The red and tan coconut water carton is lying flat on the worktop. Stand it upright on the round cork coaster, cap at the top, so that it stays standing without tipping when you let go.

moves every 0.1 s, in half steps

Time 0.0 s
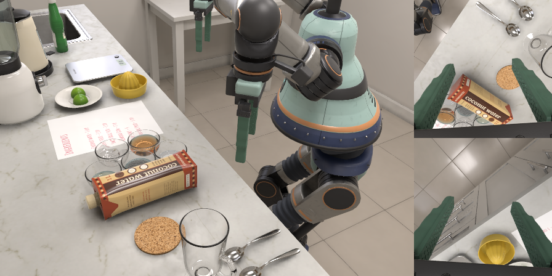C536 R497621537501600500472500404080e540572592 L518609391501600500472500404080e513560460

hold
L484502504500508500500
L460504510501522502500
L430506517502542504500
L410510523502558504500
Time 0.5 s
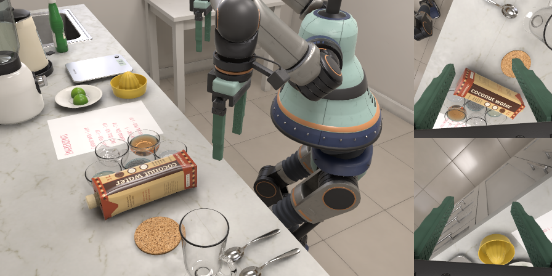C536 R497621537501600500472500404080e540572592 L507610394499600501451501413080e512561462

L400514526503568505500
L400516526503574505500
L408516524503574505500e501500493
L415518523505572504500e501500484
L419518523506574503500
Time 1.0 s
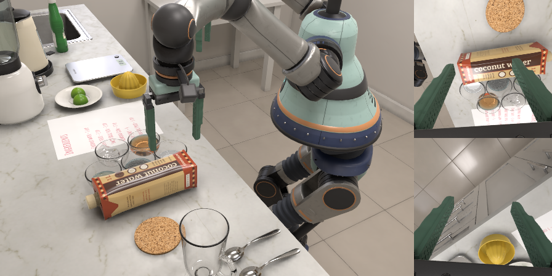C536 R497620537501600500472500404080e540572592 L482615400499600506407501464080e511562461

L425522521506572503500
L432524520506572503500
L436526520505574502500
L443528517505572502500
L449534516504572500500
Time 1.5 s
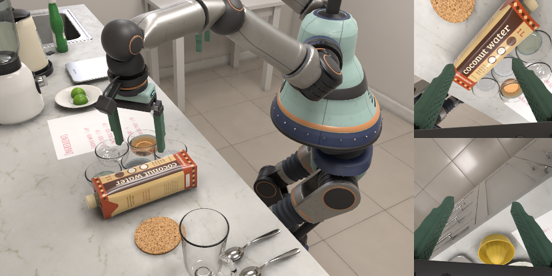C536 R497621537501600500472500404080e540572592 L465622405504599511405501531080e508568453

L454538515504572500500
L460542514504574500500
L470546511504568498500
L481544508504558498500
L492540506502546499500
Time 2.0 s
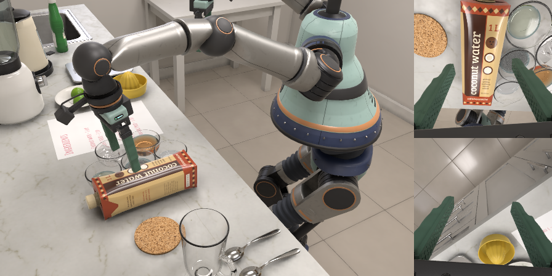C536 R497621537501600500472500404080e540572592 L457633408513599510440500580080e503578448

L499534503502534499500
L501522502500522500500
L500508500500508500500
hold
hold
L500502500
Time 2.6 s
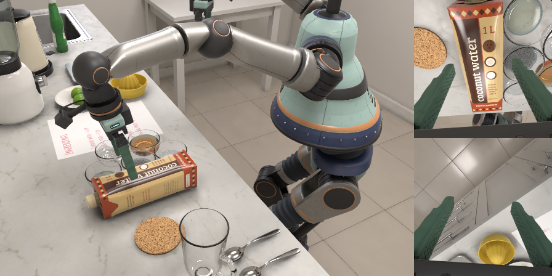C536 R497621537501600500472500404080e540572592 L457637409515598509451500587080e502580449

L502512499
L504522498
L505526497
L504526500
L505526502e499498507
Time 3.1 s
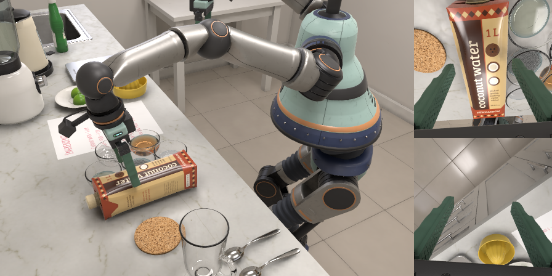C536 R497621537501600500472500404080e540572592 L458643408515598509451500587080e501581451

L504528503
L504528503
L504528503
L504526503
L504528503
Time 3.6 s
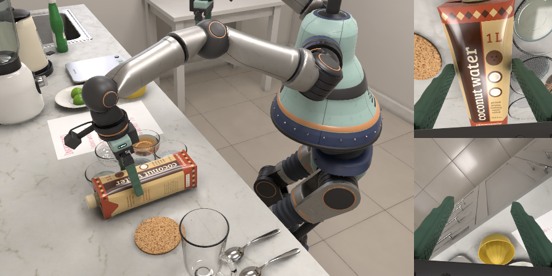C536 R497621537501600500472500404080e540572592 L459650409515598509451500587080e501582452

L505528502
L503526501
L504528503
L504528503
L504524503
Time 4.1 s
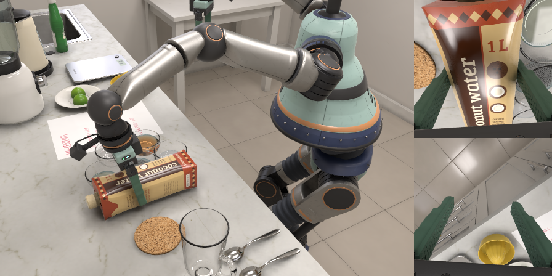C536 R497621537501600500472500404080e540572592 L460658410515598509451500587080e499584454

L503516501
L502508499
L500504500
hold
L500500500
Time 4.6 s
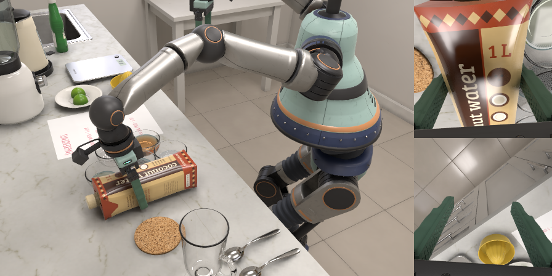C536 R497621537501600500472500404080e540572592 L460660410515598509451500587080e499585454

L500500500500500500460
L500500500500500500460
L500500500500500500460
L500498500500500500490
L500498500500500500490
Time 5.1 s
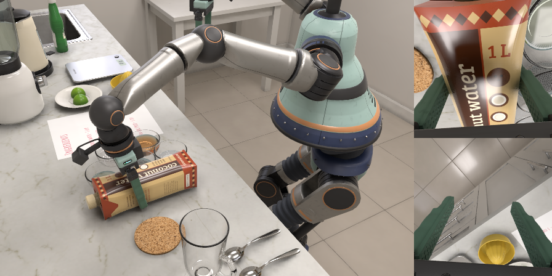C536 R497621537501600500472500404080e540572592 L460660410515598508451500587076e499585455

L500498500500500500490
hold
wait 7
L500486500498500505500
L497472499495500512500
L495450498489500522500
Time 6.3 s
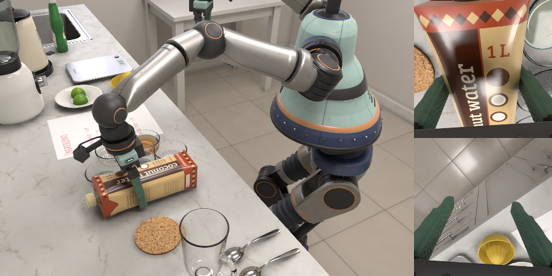C536 R496621537501600500472500404080e540572592 L460659409511599506451500587076e500582457

L497432499485500526500
L499410494481500533500
L501406488479498536500
L506410477477488537500
L512422467477476537500e545450542
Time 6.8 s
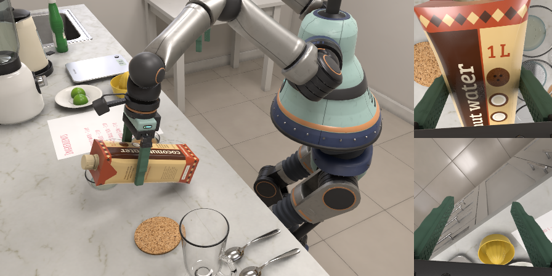C536 R497621537501600500472500404080e540572592 L460639406478597486448500586076e510564473

L517434459477468533500
L520444457477462528500
L521454459476460527500
L522462461474458523500
L524468460472456519500
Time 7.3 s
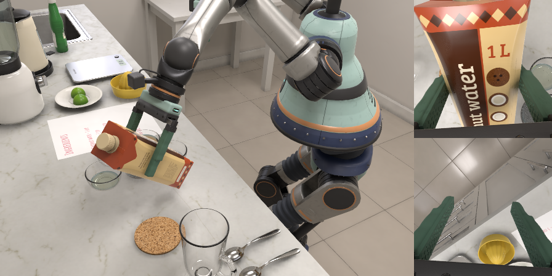C536 R497621537501600500472500404080e540572592 L465626395463580453422500562076e516562486

L523470463473456517500
L524474465472456515500
L527476465470454511500
L527480470471454509500
L526482473468452508500
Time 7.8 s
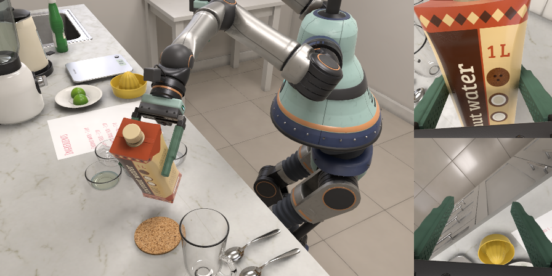C536 R496621537501600500472500404080e540572592 L471621385480558421403501524076e508584498

L524484473468452503500
L523486474469452501500
L524488476468450499500
L522492482470452498500
L518498488470456495500
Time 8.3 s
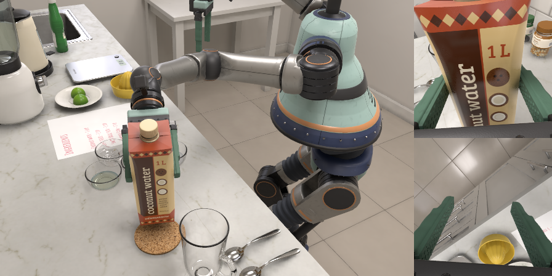C536 R496621537501600500472500404080e540572592 L477620378520531407402501479076e501618492

L515502490475462495500
L512502493484470495500
L510500497492476498500
L507500501496482500500
L505502502497488499500
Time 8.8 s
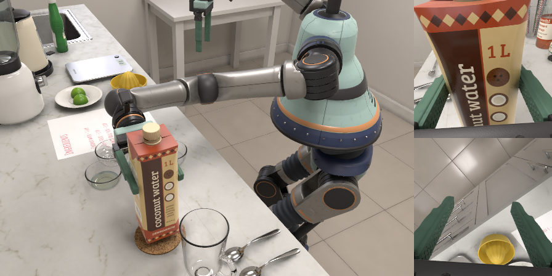C536 R496621537501600500472500404080e540572592 L479622377546518413411500454076e499627479

L504498503500494500500
hold
hold
hold
hold
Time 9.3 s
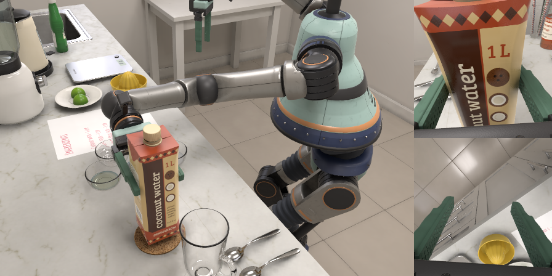C536 R496621537501600500472500404080e540572592 L479622377548518414413500451076e498627478

L503496501
L505498502
L505500502
L504502503
L504504503
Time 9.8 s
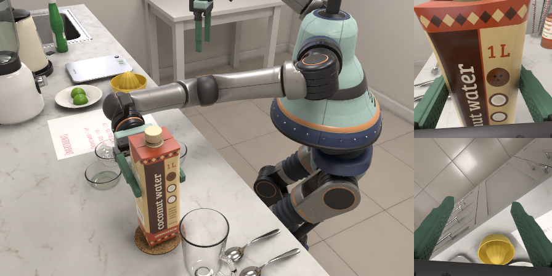C536 R496621537501600500472500404080e540572592 L480623377548518414413500451076e499628478

L505506502
L505504502
L501502502
L499502503
L501502502
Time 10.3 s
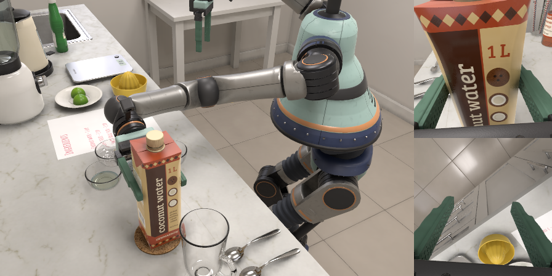C536 R496621537501600500472500404080e540572592 L480626377548518414413500451076e499629479

L503502501
L501502502
L501502502
L501504502
L501508502
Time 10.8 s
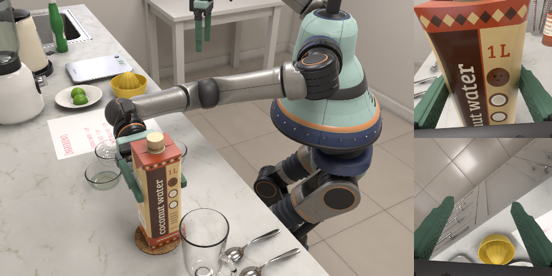C536 R497621537501600500472500404080e540572592 L480627377548517414413500451076e500630479

L500496500500500500500
hold
L502496499
hold
hold
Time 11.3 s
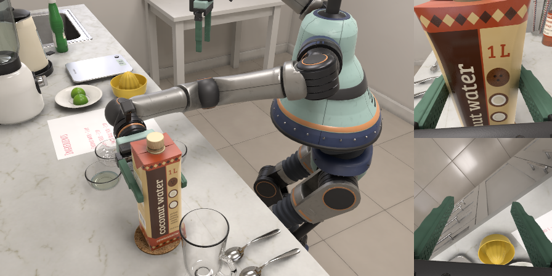C536 R497621537501600500472500404080e540572592 L480626377548517414413500451076e500630479

hold
hold
hold
hold
hold
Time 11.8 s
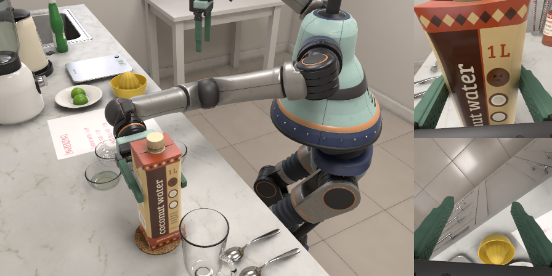C536 R497621537501600500472500404080e540572592 L480626377548517414413500451076e500630479

L501500502500500500510
hold
L499502503
L494502510501500502500
L487496523
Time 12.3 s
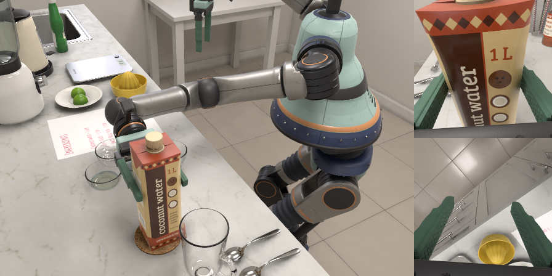C536 R497621537501600500472500404080e540572592 L480626378548517414413500451080e500630479

L478490539
L472484553
L466478563
L463472567
L462466570
